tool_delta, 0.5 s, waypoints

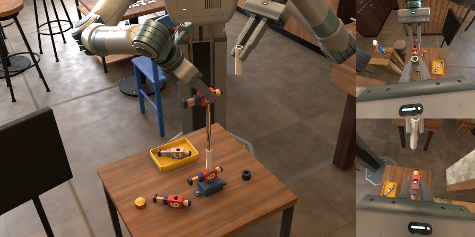R 45 604 932, 52 81 28, 46 1 -89, 24. L 139 525 1007, -57 67 -47, -64 0 77, 20. Base. Camera 978, -4 59 81, 100 6 0

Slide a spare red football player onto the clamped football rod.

R425500604500500500476 L500500500500500500480 B500500500
